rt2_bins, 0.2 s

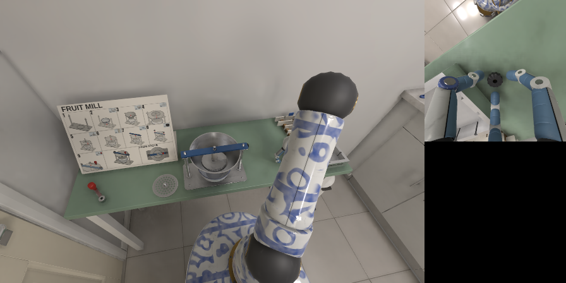R 427 -283 846, 0 1 -100, 87 49 0, 46, tips 0 -31 147, 27 16 146, -27 15 146. Base. Head -11 50. Camera 16 136 1549, 63 -12 -77, -19 -98 0

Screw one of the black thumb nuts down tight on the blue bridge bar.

0 127 128 123 128 128 128 172 128 128 128 128 128 128 128 128 128 128 128 128 128 128
